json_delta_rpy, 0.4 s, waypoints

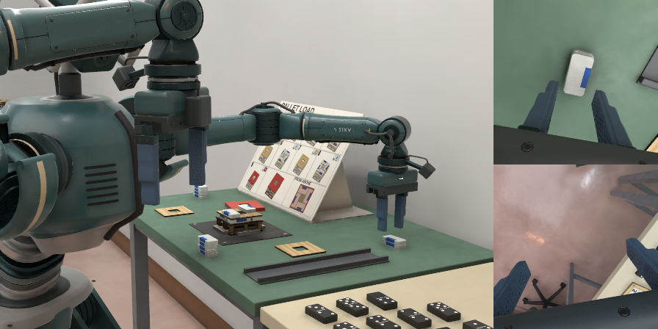R 353 -221 272, 0 0 -100, 0 100 0, 110. L 480 522 47, -1 -1 -100, -56 -83 1, 40. Base. Camera 775 -974 456, -39 90 -18, 92 39 0

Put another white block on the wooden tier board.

{"right": {"position": {"x": 0.0, "y": 0.1, "z": 0.0}}, "left": {"position": {"x": -1.8, "y": 1.4, "z": -23.1}, "rotation": {"roll": 0.1, "pitch": -0.2, "yaw": -0.6}}, "base": {"forward": -0.2, "left": 0.0, "turn_left": 0.0}}
